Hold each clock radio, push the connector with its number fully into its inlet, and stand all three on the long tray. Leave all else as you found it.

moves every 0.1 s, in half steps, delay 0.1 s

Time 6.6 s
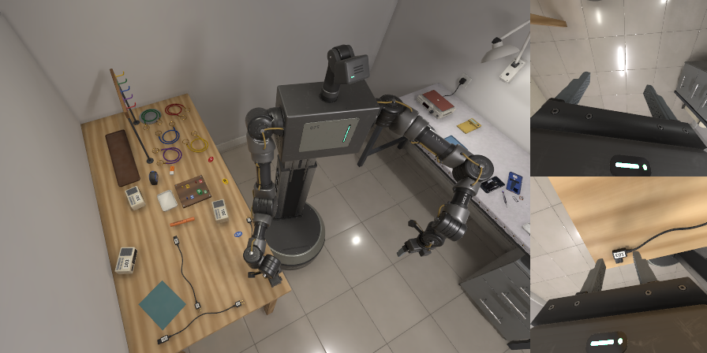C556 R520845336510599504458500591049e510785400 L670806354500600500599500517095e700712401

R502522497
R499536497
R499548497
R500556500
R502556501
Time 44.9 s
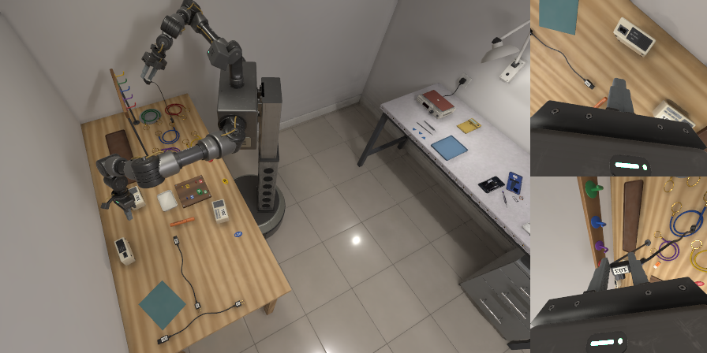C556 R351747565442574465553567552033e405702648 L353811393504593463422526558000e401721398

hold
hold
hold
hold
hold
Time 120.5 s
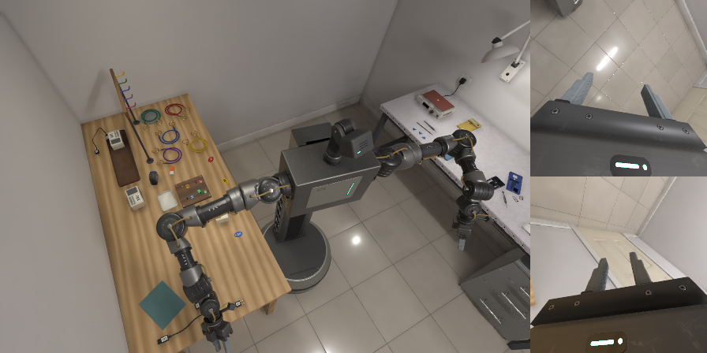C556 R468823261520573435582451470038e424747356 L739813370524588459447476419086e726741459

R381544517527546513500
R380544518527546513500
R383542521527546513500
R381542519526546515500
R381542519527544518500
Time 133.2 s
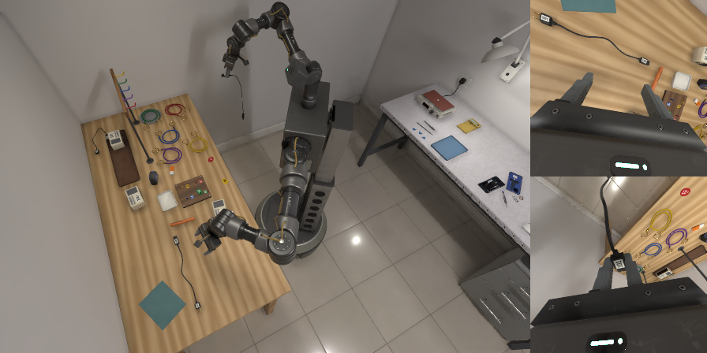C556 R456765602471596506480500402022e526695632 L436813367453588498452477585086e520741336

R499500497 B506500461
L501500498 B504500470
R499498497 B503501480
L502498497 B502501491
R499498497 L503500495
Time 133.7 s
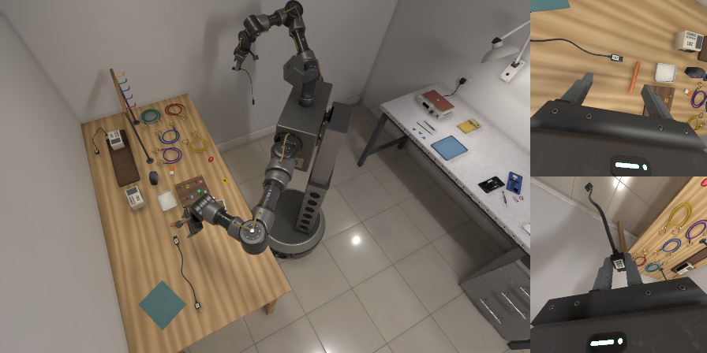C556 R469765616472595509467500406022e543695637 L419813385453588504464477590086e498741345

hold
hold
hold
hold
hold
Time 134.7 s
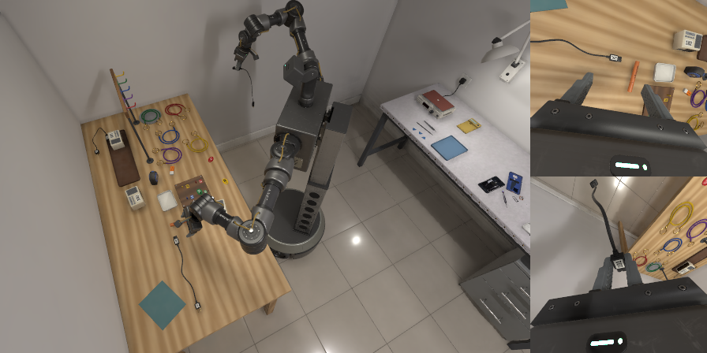C556 R469765616472595510467500406022e542695637 L418813385453588504464476590086e498741345

hold
hold
hold
hold
hold
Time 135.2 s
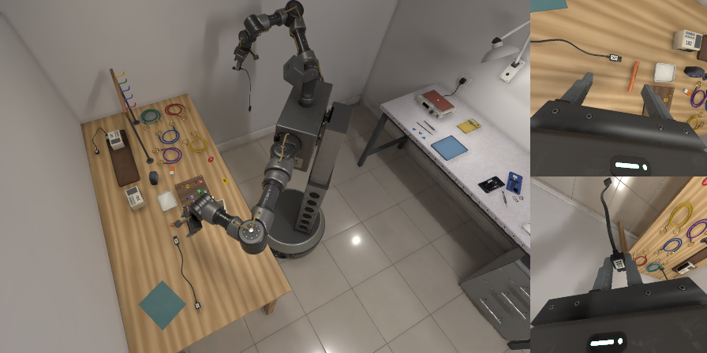C556 R469765616472595510467500406022e542695637 L418813385453588504464476590086e498741345

hold
hold
hold
hold
hold
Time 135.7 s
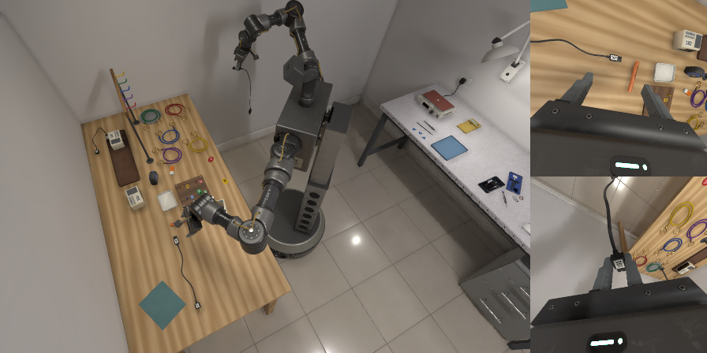C556 R469765617472595510467500406022e542695637 L418813385453588504464476590086e498741345

hold
hold
hold
hold
hold
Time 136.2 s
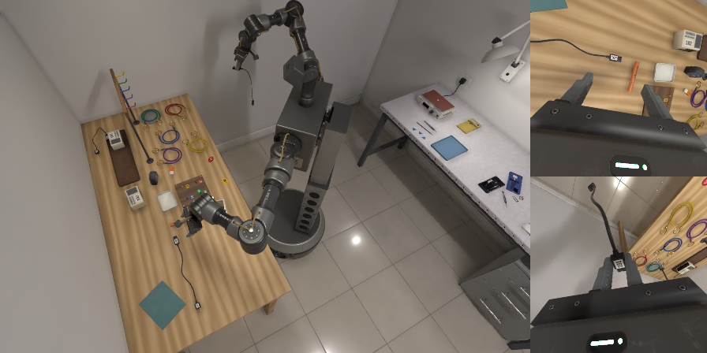C556 R469765617472595510467500406022e542695637 L418813385453588504464476590086e498741345

hold
hold
hold
hold
hold
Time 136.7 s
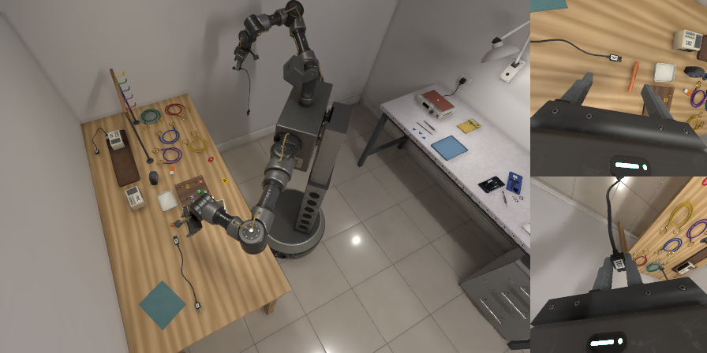C556 R469765616472595510467500406022e542695637 L418813385453588504464476590086e498741345

hold
hold
hold
hold
hold
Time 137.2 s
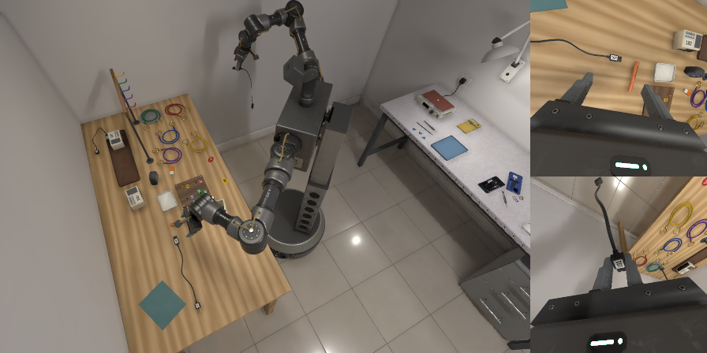C556 R469765617472595510467500406022e542695637 L418813385453588504464476590086e498741345

L502510518505494496509
L505524539511488491500
L508536560517480482500
L514544577520474477500
L524556593520464470500
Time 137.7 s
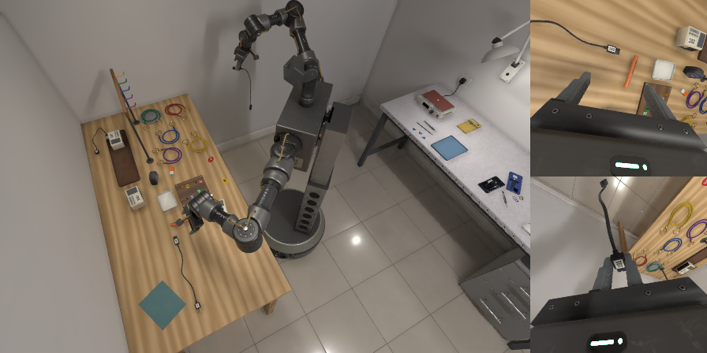C556 R469765616472595510467500406022e542695637 L419817393459591507455473585095e491742347

L536562601518456466500
L543558598512452464500
L549552588506450463500e405520571
L554546577499446466500e411520575
L554542563491446470500e417510577
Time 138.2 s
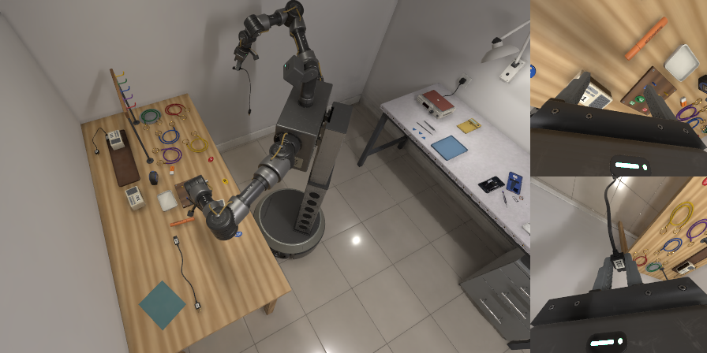C556 R469765617472595510467500406022e542695637 L429833418485598508419483556095e467747362

L555536551483446474500e418498587
L551526539476446482500e421488597
L547520527472444488500e428480601
L543518514468446493500e435474605
L533510505469450499500e448476595
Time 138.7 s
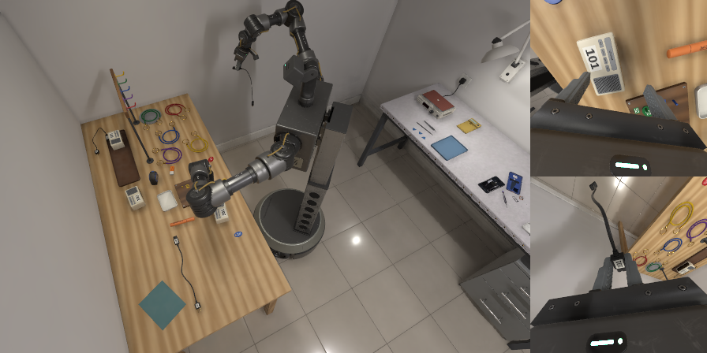C556 R469765616472596510467500406022e542695637 L443842431505599489401506509095e446746385

L524504499472458503500e461480584
L518502495475468505500e470486571
L512498496482478505500e481492550
L507498497491488503500
hold
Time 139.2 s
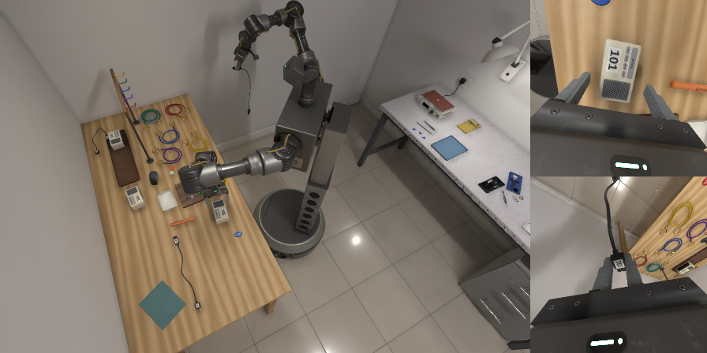C556 R469765617472596510467500406022e542695637 L450843431510594468404501473095e436741406

hold
hold
hold
hold
hold
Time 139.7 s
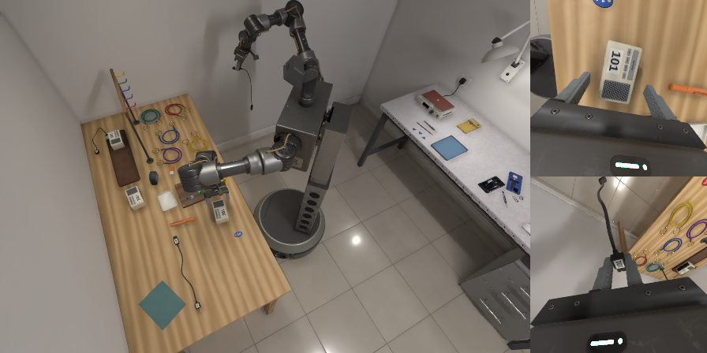C556 R469765616472596510467500406022e542695637 L450843431510594467404500471095e436741407

hold
hold
hold
hold
hold
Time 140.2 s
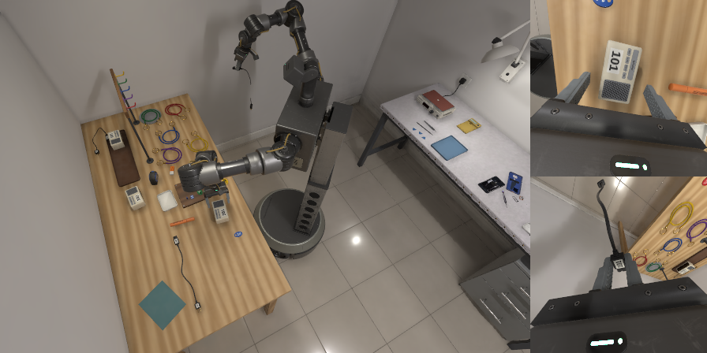C556 R469765617472595510467500406022e542695637 L450843431510594467404500471095e436741407

hold
hold
hold
hold
hold
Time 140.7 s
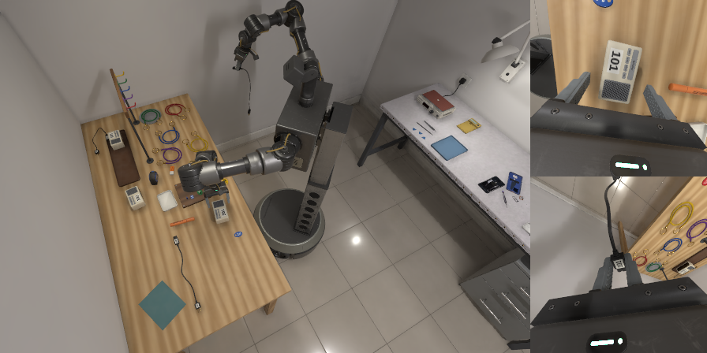C556 R469765617472595510467500406022e542695637 L450843431510594467404500471095e436741407

hold
hold
hold
hold
hold
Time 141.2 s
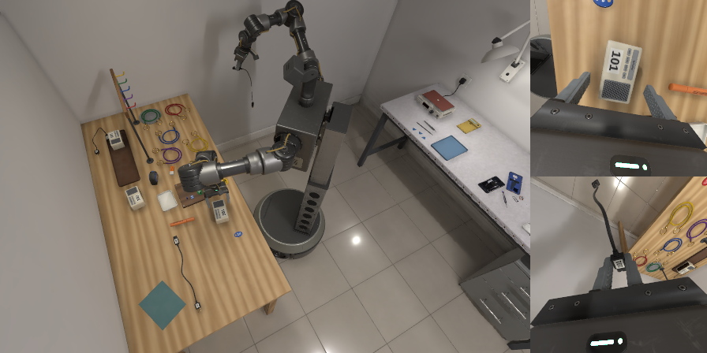C556 R469765617472595510467500406022e542695637 L450843431510594467404500471095e436741407

hold
hold
hold
hold
hold
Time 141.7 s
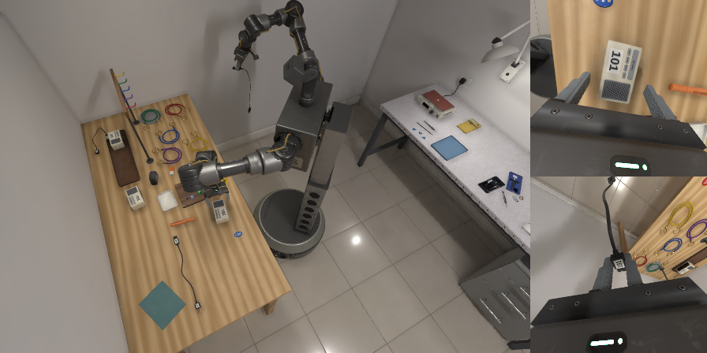C556 R469765617472595510467500406022e542695637 L450843431510594467404500471095e436741407

hold
hold
hold
hold
hold
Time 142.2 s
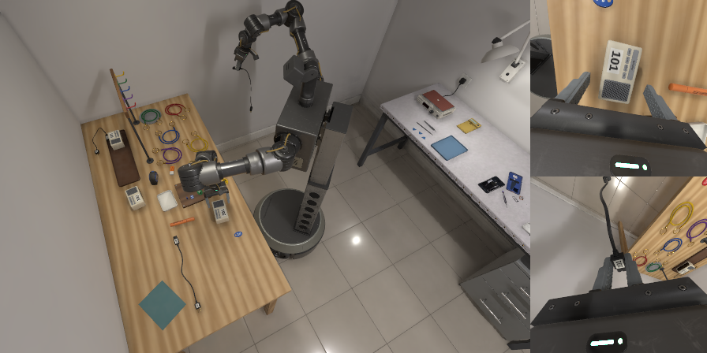C556 R469765617472595510467500406022e542695637 L450843431510594467404500471095e436741407

hold
hold
hold
hold
hold
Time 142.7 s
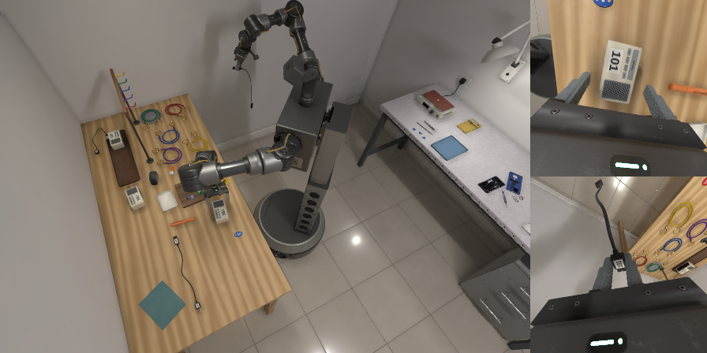C556 R469765617472595510467500406022e542695637 L450843431510594467404500471095e436741407

hold
hold
hold
hold
hold
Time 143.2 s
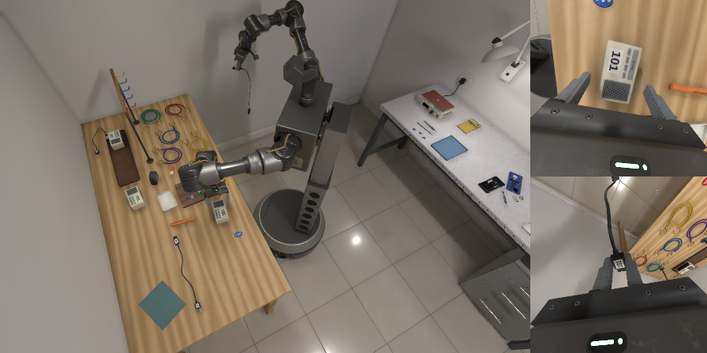C556 R469765617472595510467500406022e542695637 L450843431510594467404500471095e436741407

hold
hold
hold
hold
hold
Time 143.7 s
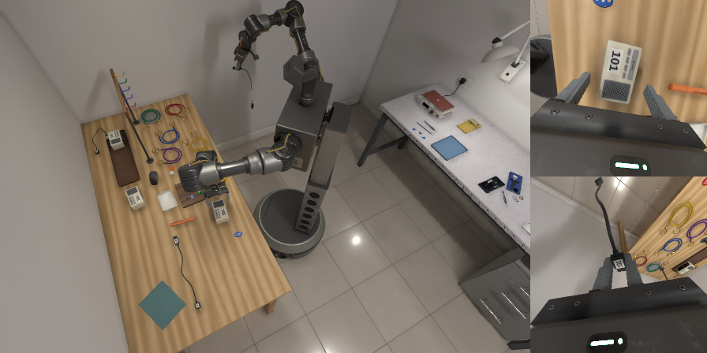C556 R469765617472595510467500406022e542695637 L450843431510594467404500471095e436741407

hold
hold
hold
hold
hold
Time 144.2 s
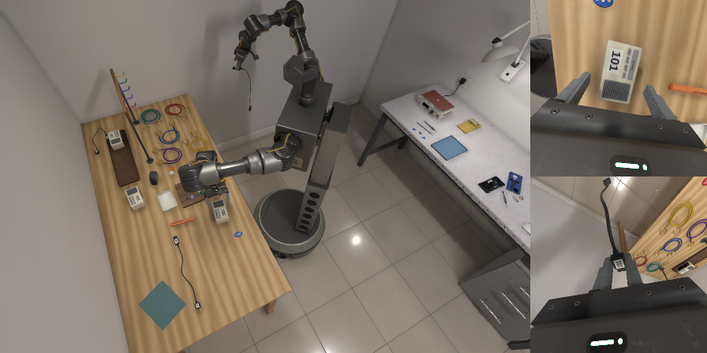C556 R469765617472595510467500406022e542695637 L450843431510594467404500471095e436741407

hold
hold
hold
hold
hold
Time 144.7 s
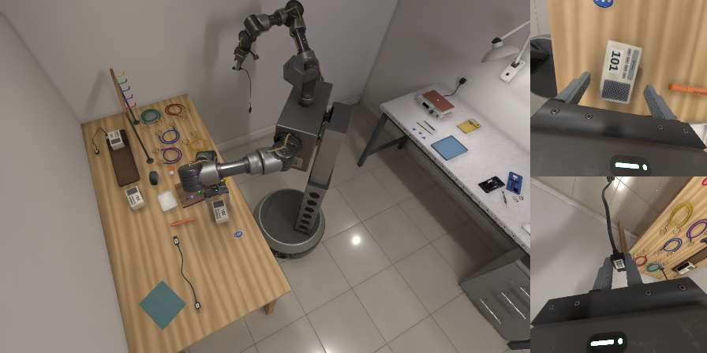C556 R469765617472595510467500406022e542695637 L450843431510594467404500471095e436741407

hold
L500508500
L500518500
L501530498
L499538497500498500500
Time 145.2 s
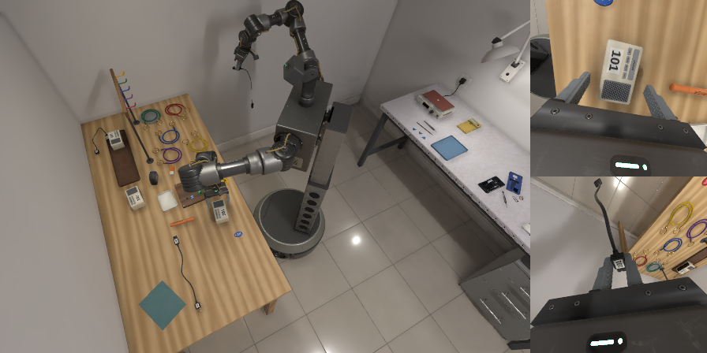C556 R469765617472595510467500406022e542695637 L450845431510594467404500471095e436743407

L499544497
L501546498
L500536500
L500524500
L500514500
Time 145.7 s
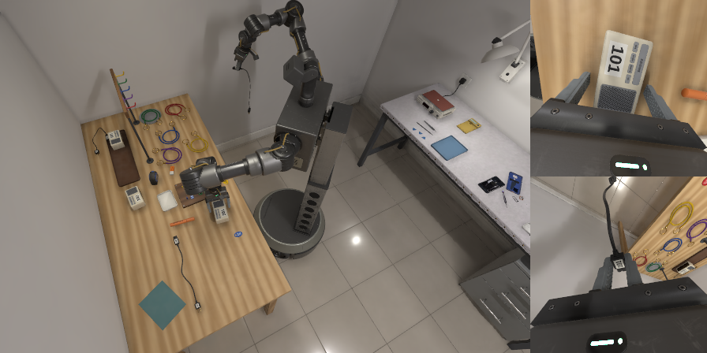C556 R469765617472596510467500406022e542695637 L450856430510594467405500470095e436751409

L500508500
L500504500
hold
hold
hold
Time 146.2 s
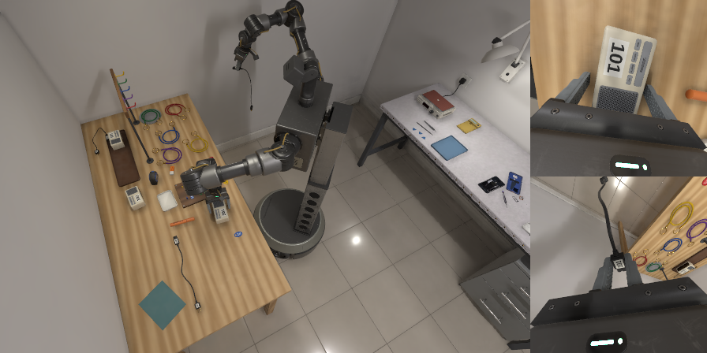C556 R469765617472595510467500406022e542695637 L450858430510594467404500470095e436753409

hold
L501500498
hold
hold
hold
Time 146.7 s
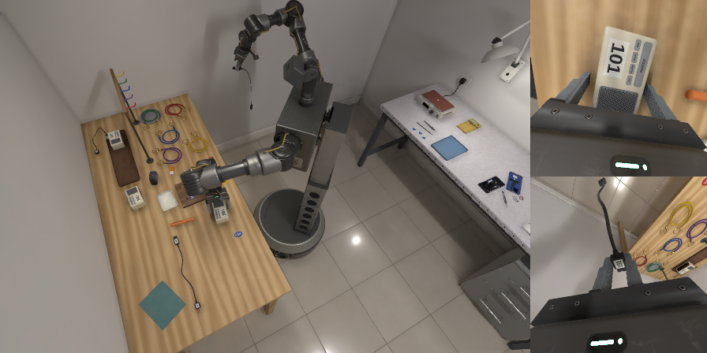C556 R469765617472595510467500406022e542695637 L450858430510594467404500470095e436753409

hold
hold
hold
hold
hold
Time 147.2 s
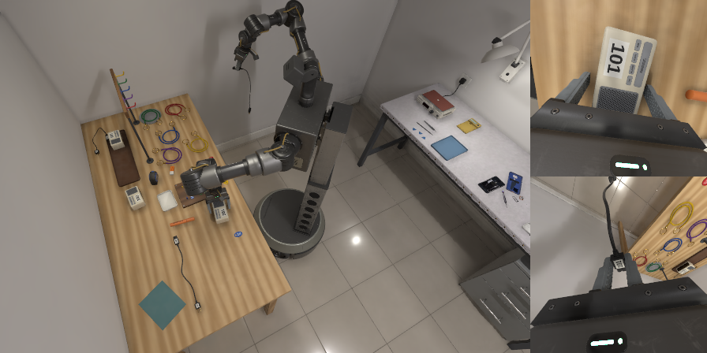C556 R469765617472595510467500406022e542695637 L450858430510594467404500470095e436753409

hold
hold
hold
hold
hold
